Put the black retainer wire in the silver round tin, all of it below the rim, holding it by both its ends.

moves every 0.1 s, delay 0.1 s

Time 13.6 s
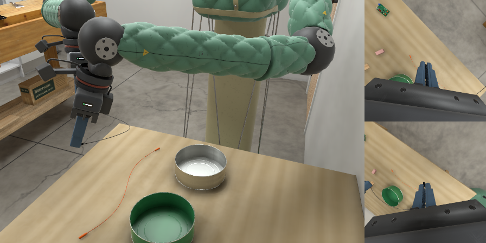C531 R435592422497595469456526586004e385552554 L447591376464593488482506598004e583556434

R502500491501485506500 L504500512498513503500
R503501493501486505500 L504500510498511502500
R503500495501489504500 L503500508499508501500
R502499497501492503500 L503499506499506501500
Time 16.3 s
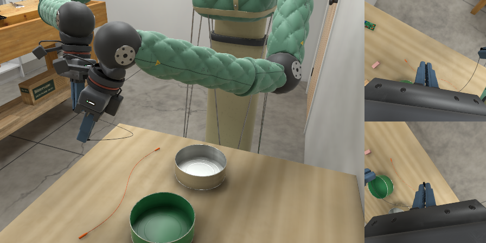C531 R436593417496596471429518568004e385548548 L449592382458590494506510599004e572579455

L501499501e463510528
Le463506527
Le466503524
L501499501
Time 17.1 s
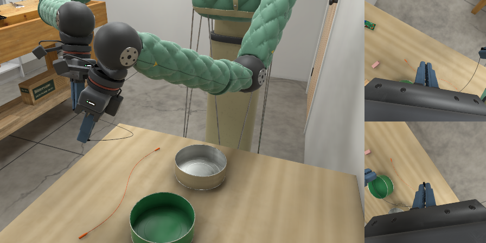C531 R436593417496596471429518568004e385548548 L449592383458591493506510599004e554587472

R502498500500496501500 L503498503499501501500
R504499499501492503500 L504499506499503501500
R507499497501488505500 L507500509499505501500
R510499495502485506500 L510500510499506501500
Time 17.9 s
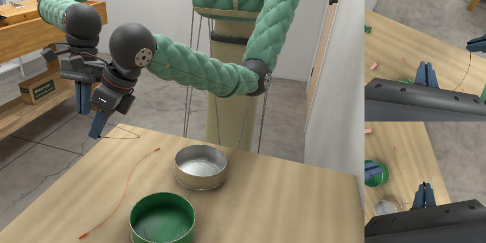C531 R440594415494596472413509548004e386544542 L453592387455589495515513598004e561592475

R532499494502481506500 L533499513498505502500
R539499496502481507500e518502473 L539500513499506502500
R550499497502482506500 L547499514499506502500
R556499499502483506500 L552499513499506501500e533514509
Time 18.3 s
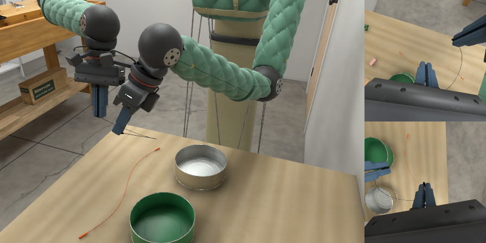C531 R453594411493596474402498519004e391543533 L467593393453588497523516596004e572598478

R558498501502484505500 L555500512499505501500
R558499502503485504500 L554500512499505501500
R557499501503486504500 L554500511499504501500
R554498500502486505500e530503468 L550499511499504501500e533509509
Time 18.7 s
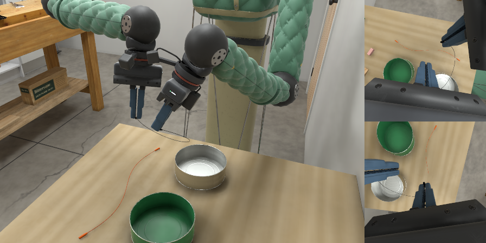C531 R473594411492596475400491498004e400543521 L487593397451587498529518594004e589605483

R549498501502486504500 L544499510499505501500e528507508
R539499501502487503500 L534499509499505501500
R526499500501490503500 L523499506499503501500
R516499501501493502500 L514499505
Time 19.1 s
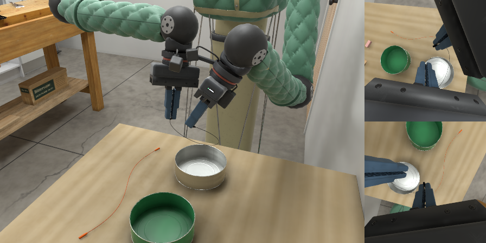C531 R496594410491597477404485476004e410543510 L508593401449586500536521591004e602609488

R508498501 L507499503500501500500
R502498501500499500500 L502499502
hold
hold
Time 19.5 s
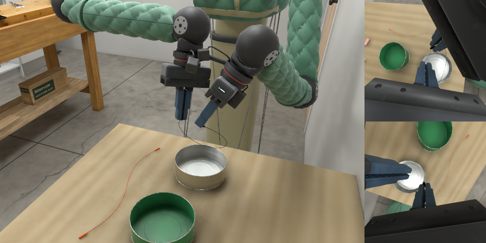C531 R501594410490597477406483469004e412542507 L512593402449586500537522590004e606610489

hold
hold
R498499502 L498499502
hold
hold
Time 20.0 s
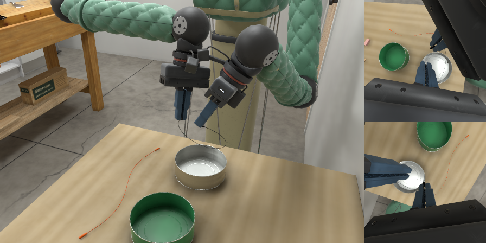C531 R501595410490597477406483470004e412542507 L512594402449586501537521590004e606610489

hold
L500498501e493499499
Le484501503
Le480502506
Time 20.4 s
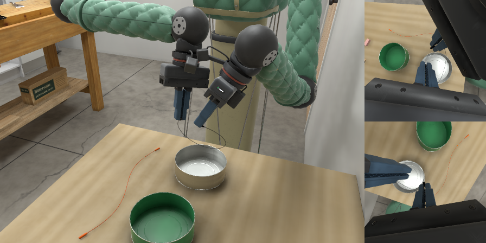C531 R501595410490597477406483470004e412542507 L511593402449586501537522590004e605610489

L499499502
R499498502
hold
hold
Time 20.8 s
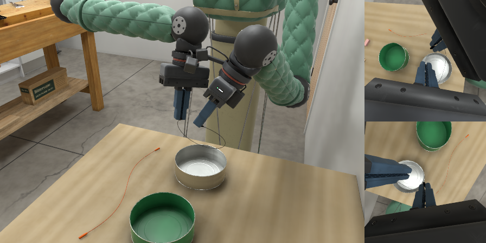C531 R500595410490597477406483470004e412542507 L511594402449586500537521590004e600611492

R501499501 L500499501
R502504500499498500500 L501504500500502500500e504497494
R502511499499497501500 L502511500500504500500e514496491
R503518499499495502500 L503518499500506500500e523495488
R504523498499494502500 L503524498499508500500
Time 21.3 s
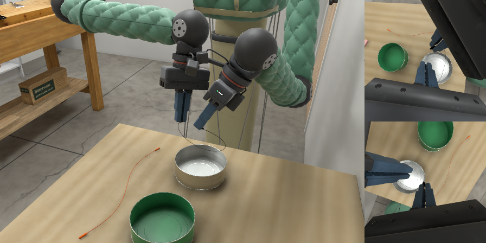C531 R501597410491597476407483468004e412543507 L511596402449586502539521589004e603610491

R504526497499493502500 L504527498499509500500
R504526497498492502500 L503527500500509500500
R504526498498492502500e509511499 L503527500500508500500
R505526499499492502500e510512499 L502527501500508501500
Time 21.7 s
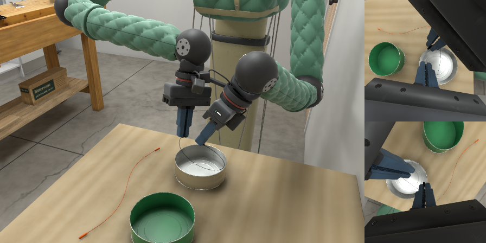C531 R503608408490596474411479459004e414546507 L513607401450586508550522584004e611610489

R505525498499492503500 L501526501499508501500
R504524498499492503500e508498492 L501525500499508501500
R503524498499493502500e506492490 L502525500500508500500
R501523499498495501500e506496493 L502524500500508500500
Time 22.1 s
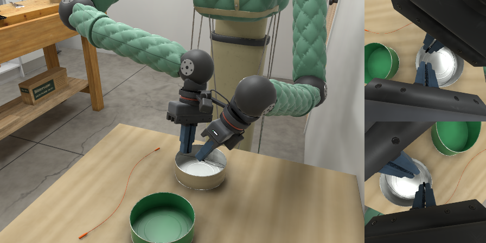C531 R505619407489595471418475449004e417548506 L513619401450586513559523577004e614610490

R501522500498497501500e507504497 L500523501499508500500
R500520501498499501500e506502496 L499520502499507499500
R500516502498500500500e505497494 L499515502499506498500
R500511502497501500500e504495494 L500511501499505497500
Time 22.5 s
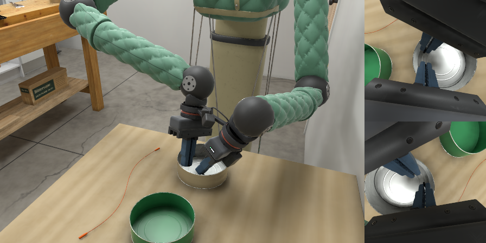C531 R505629406489594469421473446004e418547504 L514629401452586519568523570004e615609489

R500507501 L499507501499503497500
R500504501 L499504501499502497510
R499502502499500500500
R499499501 L500499501
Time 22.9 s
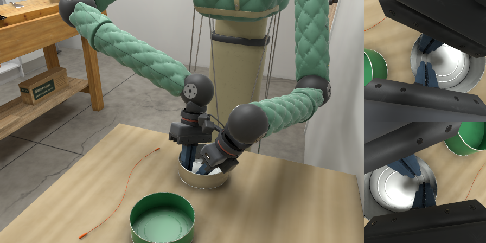C531 R505633406489593466420471447004e419546503 L514633401456588520572521566004e615608487

hold
hold
hold
hold
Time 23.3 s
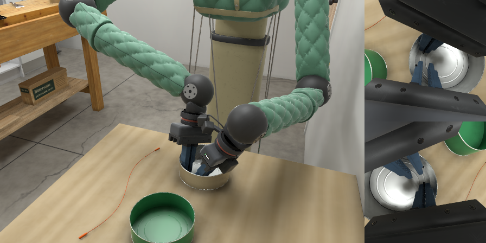C531 R505634406488593466420471447004e419546503 L514634400457588520573520566014e616608487

hold
hold
hold
hold
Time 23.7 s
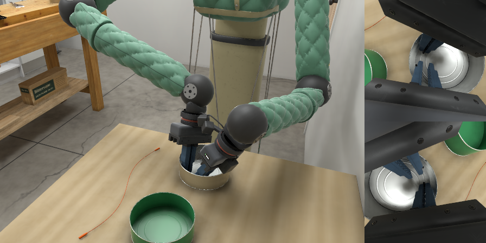C531 R505634406488593466420471447004e419546503 L514634400457588520573520566014e616608487

hold
hold
hold
hold
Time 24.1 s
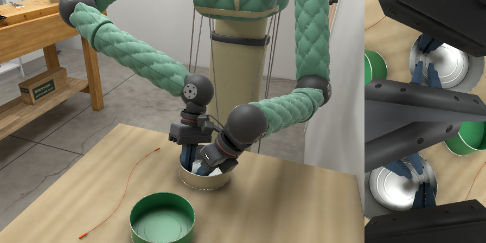C531 R505634406488593466420471447004e419546503 L514634400457588520573520566014e616608487

hold
R500499502500504499500 L502495503501498499500
R501499502500507497500 L504492504501495498500
R502499502501512496500 L506488503501492497500
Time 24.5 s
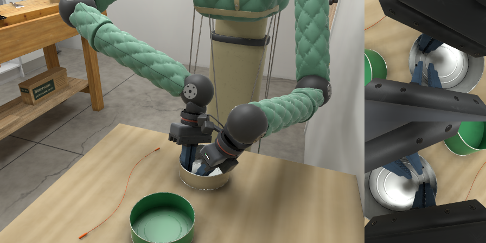C531 R505634406488593466420471448004e419546503 L514634401457588520572520566014e616608487

R501499502502515495500 L507485500501491497500
R501499502503518495500 L507483496500491497500
R501500502503519495500 L506484493499492498504e493499495
R501499502503519496500 L504485490498493498500
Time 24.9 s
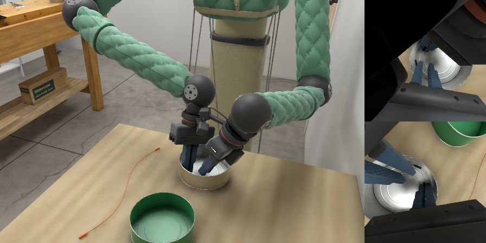C531 R506634406488595471408478466004e421549504 L517628400459590516564516575014e617609488

R501499502503519496500 L502486486498493497508
R501499501504519496500 L501484482497493497500
R501499501504519497500 L501483478495493497506
R501498502505519498500 L501481473494492497500
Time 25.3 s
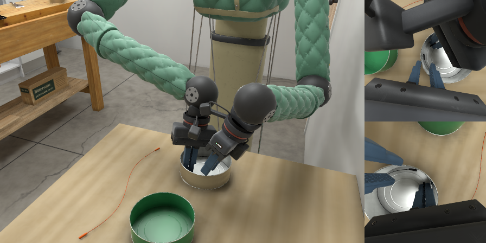C531 R506634407487597479401485492004e424553504 L518622394461591509556516581022e615607485

R501498502506519498500e517511496 L500478467492491497507
R502499502507518499500 L499477463491491497500
R501500502508517500500 L498477461491491497506e485485475
R500498501508515501500 L498478462491492497500e485485477
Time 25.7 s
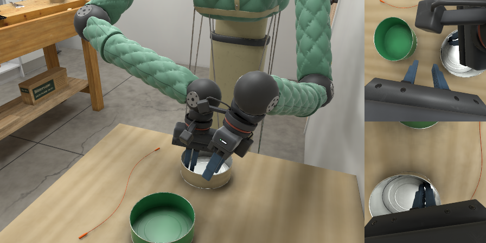C531 R507634407486599492402487518004e430557502 L518614380464593495547523585035e613603478

R501498501507512501500 L498480466491493497503e486486479
R501498502505509501500 L499484473493494498500
R500499502504506501510 L499488482495496499500
R500498502502503500500 L499492491
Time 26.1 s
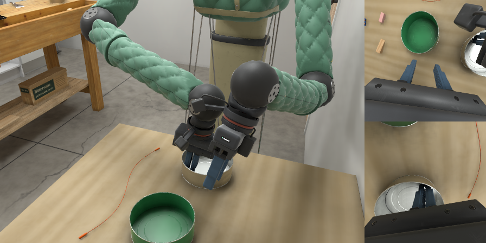C531 R507634407484599504407483534004e435558500 L518607366469593481539531587044e609598470

hold
hold
hold
R499501501
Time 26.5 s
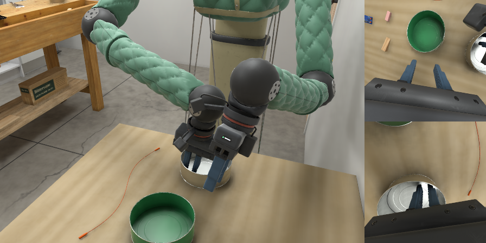C531 R507634407484599507408483536014e436558499 L517606363469593479538533586044e608597469

R500503501
R500503501
hold
hold
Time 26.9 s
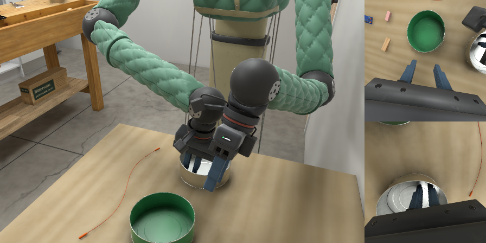C531 R508635407484598507408483536014e436558499 L517606363469593478538533586044e608597469

hold
hold
hold
hold
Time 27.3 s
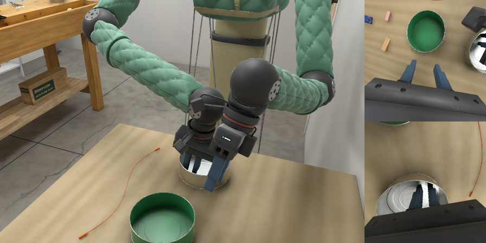C531 R507636407484598507408483536014e436558499 L517606363469593478538533586044e608597469

hold
hold
R500496501
R499494501
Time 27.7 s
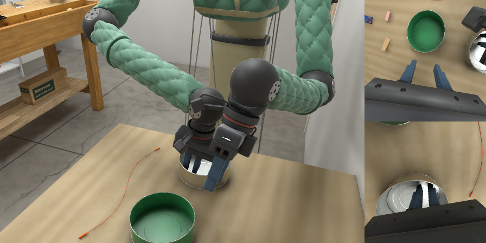C531 R507636407484598507408483536014e436558499 L517606363469593478538533586044e608597469

R499490501
R499486502499500500500
R500479501495500499500
R500472501492499497507
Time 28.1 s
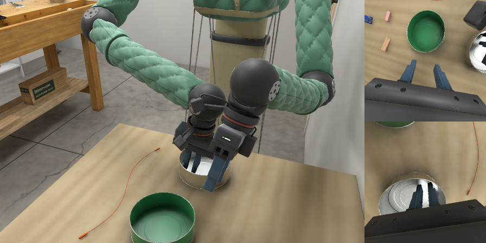C531 R507632407484599506408483536014e435557499 L517606363469593478538533586044e608597469

R500463503489499495500e480495509
R499458505487499495522e477495512
R499459506487499495500e478495513
R499464507489499495508
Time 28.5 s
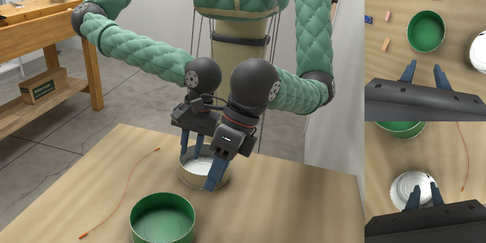C531 R507621407489599494407492537026e425554503 L517606363469593478538533586044e608598469

R499472506491499496500
R500480506493500498500
R500489504496500499500
hold
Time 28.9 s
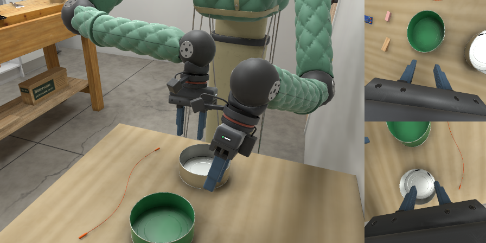C531 R507607410494597477407503536044e418552508 L517606363469593478538533586044e608597469

hold
R500499501
hold
hold
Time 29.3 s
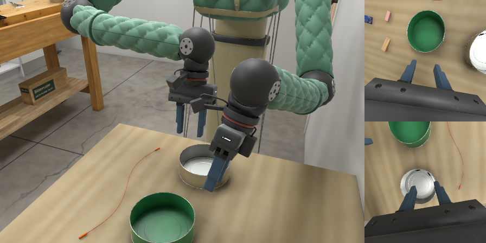C531 R507606410495597476407504536044e417552509 L517606363469593478538533586044e608597469

hold
hold
hold
hold
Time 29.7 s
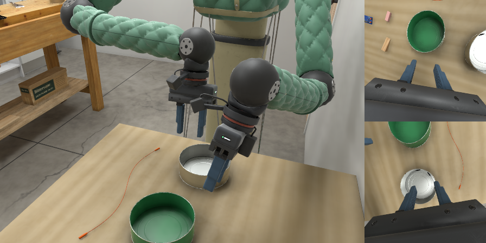C531 R507606410495597476407504536044e417552509 L517606363469593478538533586044e608597469

hold
hold
hold
hold
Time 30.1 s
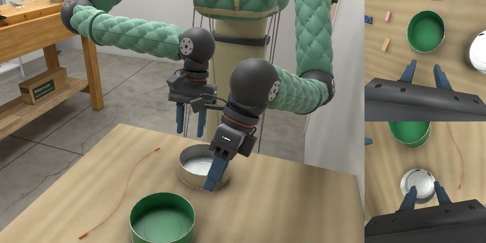C531 R507606410495597476407504536044e417552509 L517606363469593478538533586044e608597469

done
